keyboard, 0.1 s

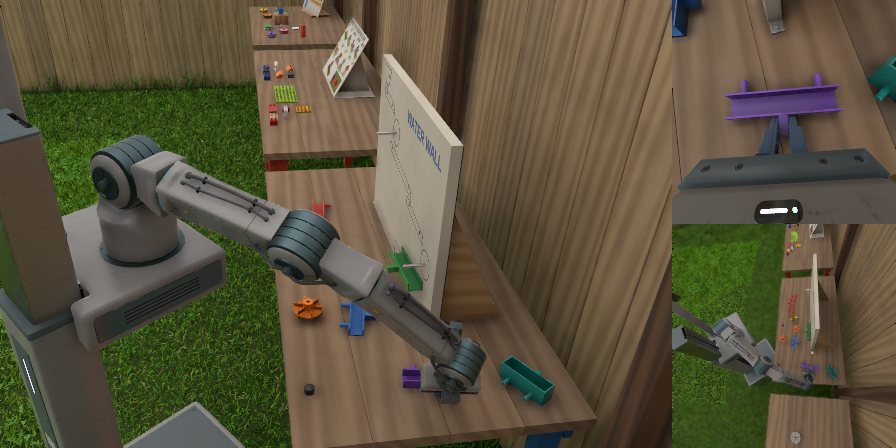R 241 950 908, 2 85 52, 100 0 -4, 13. Base. Camera 967, 1 52 86, 100 -2 0

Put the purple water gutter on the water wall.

> r2 x13
